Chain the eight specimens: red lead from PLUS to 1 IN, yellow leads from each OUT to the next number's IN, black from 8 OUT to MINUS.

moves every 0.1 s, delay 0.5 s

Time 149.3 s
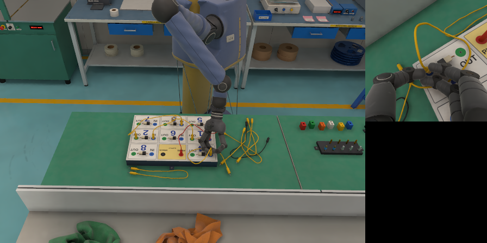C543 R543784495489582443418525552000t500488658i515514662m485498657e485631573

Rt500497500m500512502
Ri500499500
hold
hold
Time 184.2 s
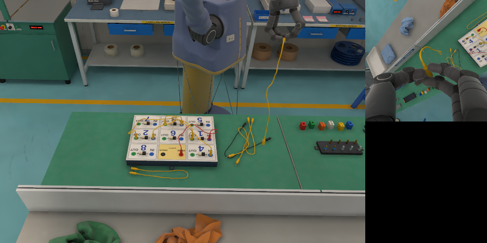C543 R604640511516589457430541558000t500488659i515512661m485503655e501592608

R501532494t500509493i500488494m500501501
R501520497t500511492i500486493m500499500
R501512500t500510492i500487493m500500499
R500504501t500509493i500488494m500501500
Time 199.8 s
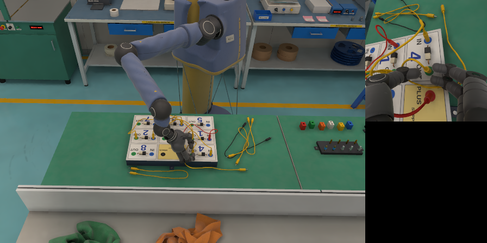C543 R518783495554582520491529405022t500477658i515522660m485521660e434695583

R519471497487481497500e511499488
R526481497485478497500e513500486
R528488496484476496500e512503487
R528492496483475496500e512509486
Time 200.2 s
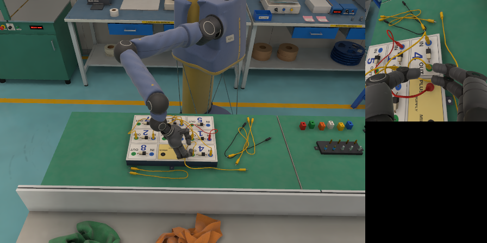C543 R514771494554582519493526404023t500477659i515522660m485522660e434691584

R525495496484478496500e511510487
R519497498487482497500e509508490
R515497499489484498500e508508491
R515498499490485498500e508508491
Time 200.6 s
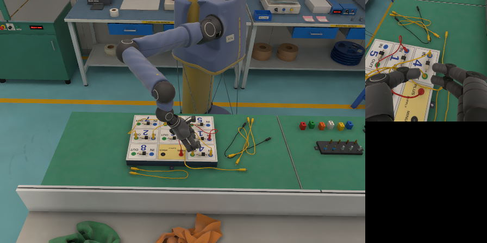C543 R522760492552584517522506403022t500477659i515522660m485521660e437689581

R515498499490486498500
R515499499490486498500e506491496
R514497499489485498500e507474499
R514497499489484498500e508468500
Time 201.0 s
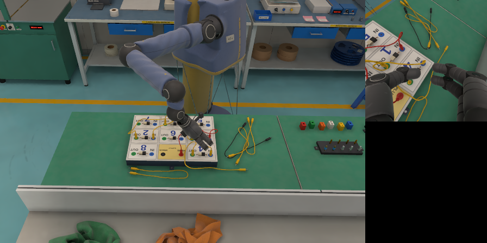C543 R532759489551585516552484416022t500477659i515522660m485521660e441691576

R514497499489485498500e509469500
R516498498488483498500e510473499
R521498497484476497500
R526498495480470497500
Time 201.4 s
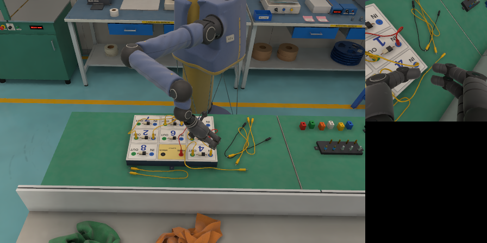C543 R539759488550586514569471434022t500477659i515522660m485521660e444690574

R530499495478466497500
R532501495477463497500
R531506495477463498500
R530511495477464498500
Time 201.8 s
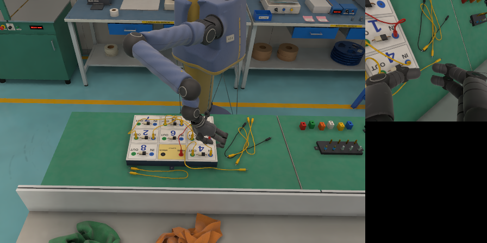C543 R546758487548587513583459461022t500477659i515522660m485521660e448676574

R529518495477463498500
R527523495478463498500
R525528495479465499500
R524533496480467499500
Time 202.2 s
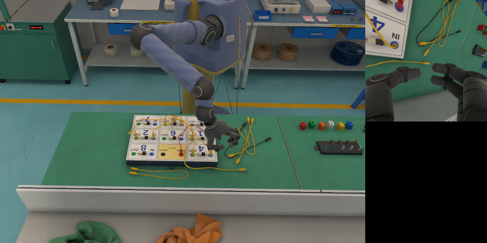C543 R560760484546588510585453523022t500477659i515522660m485521660e458663571

R522535497485474499500
R520534497490483500500
R513526498494492499500
R505516499
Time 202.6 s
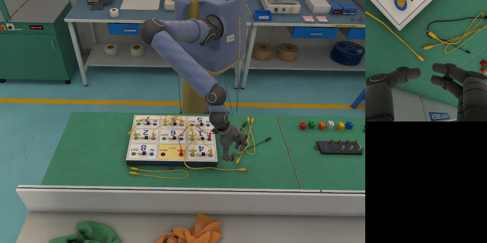C543 R573770481543590506554468578022t500477659i515522660m485521660e471655566

R499506500
hold
hold
hold
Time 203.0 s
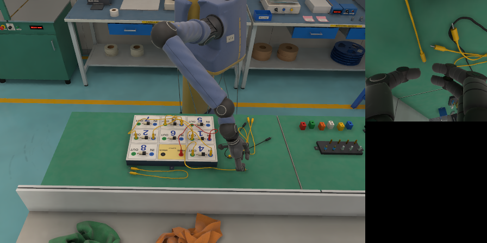C543 R582786479541591504523485596022t500477659i515522660m485521660e484654559

hold
hold
hold
R499498502
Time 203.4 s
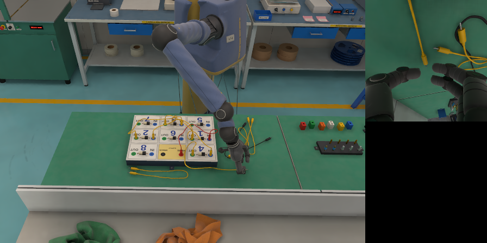C543 R583789479543590503522486596022t500477659i515522660m485521660e484657558

hold
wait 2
R500502501500501501500
R499505501500502501500
R499509501500504500500
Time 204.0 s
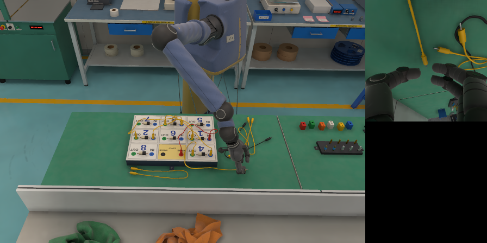C543 R582789479543590503523486596022t500477659i515522660m485521660e484657558

R498512501500505500500
R498513501500504500500
R499511501
R500507501
R500503501500500500500
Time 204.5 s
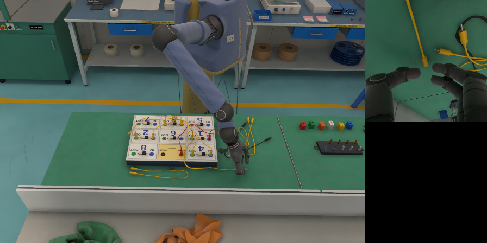C543 R582791479542591502525486596022t500477659i515522660m485521660e485657557

R500500501
hold
Rt500504500i500496500m500496500
Rt500505500i500495500m500495500
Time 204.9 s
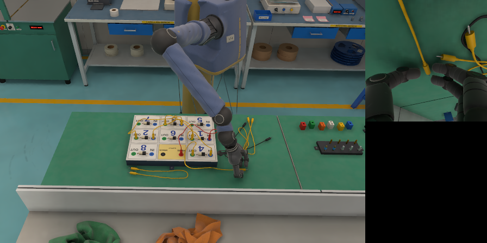C543 R582797478542591501529486595022t500477659i515522660m485521660e484661556

Ri500495500m500495500
Rt500503500i500495500m500495500
Rt500503500i500495500m500499500
Rt500503500i500495500m500501500
Rt500504500i500495500
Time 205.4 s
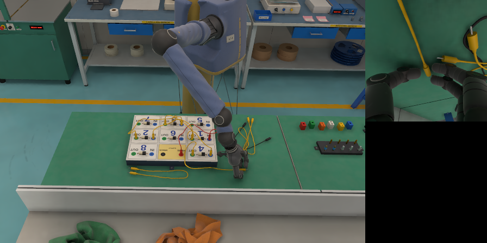C543 R582798478542591501529485594019t500479659i515520660m485520660e484662556

Rt500504500i500496501
Rt500499500i500501501m500499500
Rt500502498i500498499m500497499
Rt500504496i500496498m500495498
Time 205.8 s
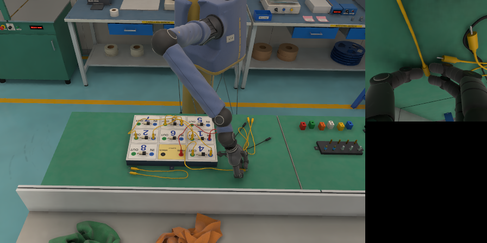C543 R582798478542591501529485594009t500483659i515514660m485515660e484662556

Rt500506496i500495497m500494497
Rm500496498
Rt500507496i500494497m500497499
Rt500504498i500495499m500500501
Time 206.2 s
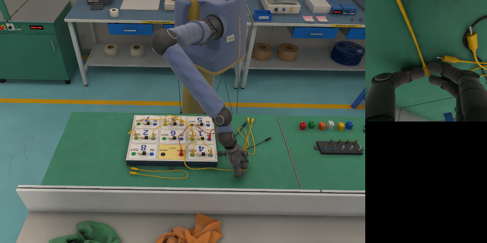C543 R582798478542591501529486594007t500485659i515512660m485516660e484662556

Ri500496499
Ri500495498
Rt500504498m500499500
R500497502t500507496i500493497m500498499
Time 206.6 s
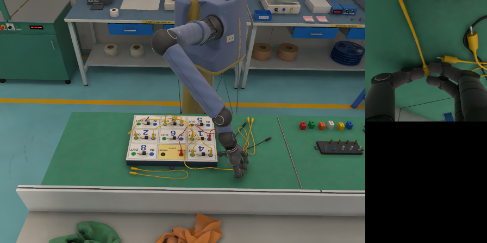C543 R582798478542591501529486594004t500485658i515513659m485511658e484662556

R500490502t500511493i500489495m500494497
R498480504t500510494i500490495m500496498
R492466512499499503500t500508496i500490496m500498500e482497510
R486457521497498506500t500508495i500489495e471501514
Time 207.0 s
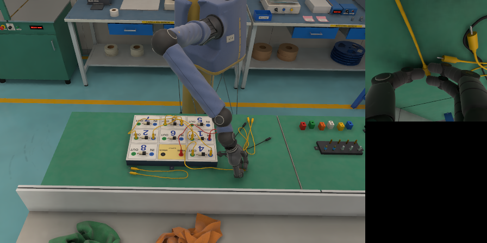C543 R582798478542591501529486594003t500486658i515512660m485511658e484662556

R483454524495497509500t500510494i500487494m500500501e482487515
R483455525495496512500t500512492i500486492m500498499e499467516
R484458526495495515500t500513491i500485491m500497499e512456516
R484460527494494517500i500484491e519452517
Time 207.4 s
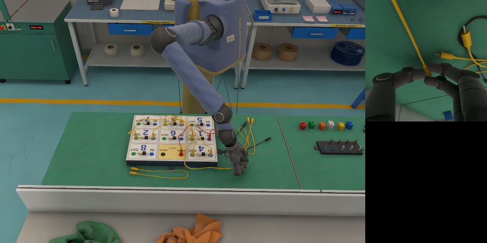C543 R581792479541591501529486595000t500488658i515512660m485506655e483660557

R481466530494494518500m500499500e521452518
R478473533494494519500m500498499e523455518
R475481535494494520500
R474488537495494520500
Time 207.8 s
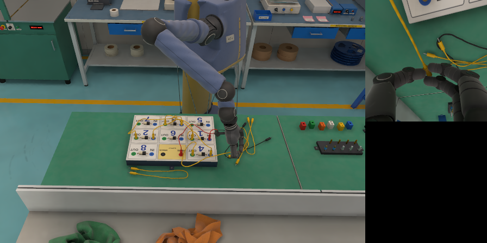C543 R573773489529596495526497597000t500488658i515512660m485505655e473653565

R475494538496494519500
R474497538496494520500e525478506
R473499539496494520500e520489499
R473500539497495520500e525489498
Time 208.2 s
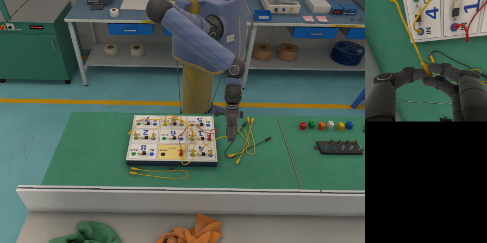C543 R564761502504599486515513598000t500489658i515512660m485503655e479633575

R472502540497495520500e534484500
R472503541497495519500e540484499
R473512540498496518500e543492491
R475522537499497516500e548503481
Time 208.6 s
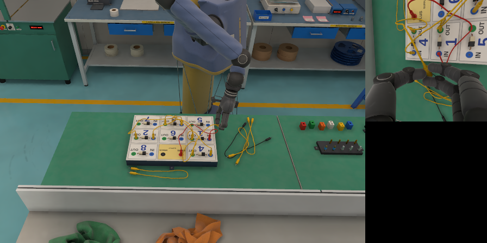C543 R551758517478595478501523597000t500489658i515512660m485503655e488619581

R483531525500498512500t500511493i500485491m500500499e547514474
R493534513500499508500t500509494i500486492m500501500
R498527506500499504500t500508495i500487493m500502501
R500516503t500504497i500490494m500504502
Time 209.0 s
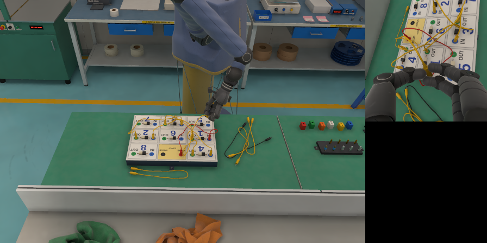C543 R538760534455584470486527595000t500489658i515512660m485503655e500612583

R500505503500500500500t500503498i500490495m500504503
R500500503t500505497i500489494m500502502
Rt500507495i500488493m500499500
Rt500508495
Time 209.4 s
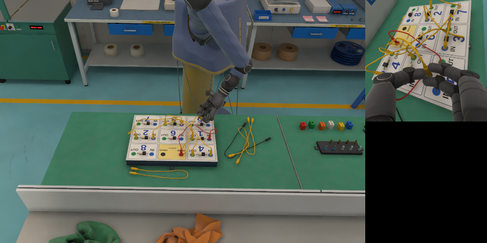C543 R532773543443576467479525595000t500489658i515512660m485504655e520616573

hold
hold
R500498501
hold
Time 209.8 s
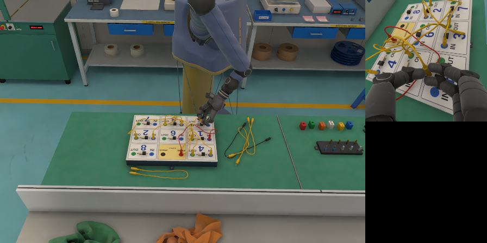C543 R532776543443575467479525594000t500488659i515512660m485506656e524619570

hold
hold
Rt500506497i500490494m500502501
Rt500505497m500503501
Rt500504498i500491495
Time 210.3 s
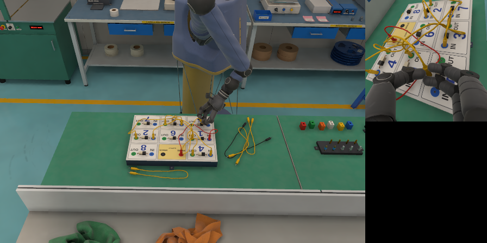C543 R532776543443576467479525595000t500488658i515512660m485504655e524619570

Rt500503498
hold
Ri500492495m500501501
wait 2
R501499501t500503499
hold
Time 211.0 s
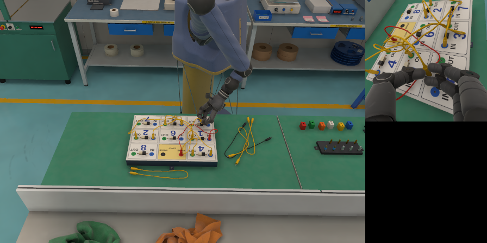C543 R532776543443576467479525595000t500488659i515512660m485506656e524619570

hold
R500498502i500493496
hold
R503499503
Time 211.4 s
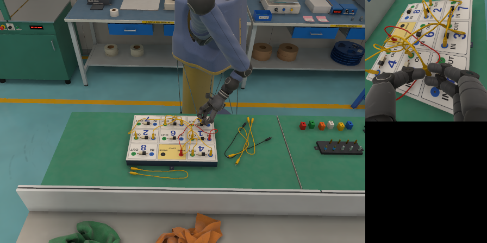C543 R532776543443576467479525595000t500487659i515512660m485507656e524619570

R507500506
R512501508
R516502510e513508492
R515504510e505515488
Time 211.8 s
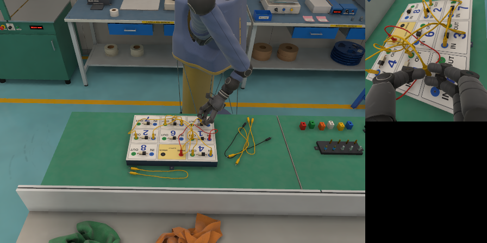C543 R532776543443576467479525595000t500487659i515512660m485507656e524619570

R509508506e498519485
R503507503e496516488
R501503502
hold
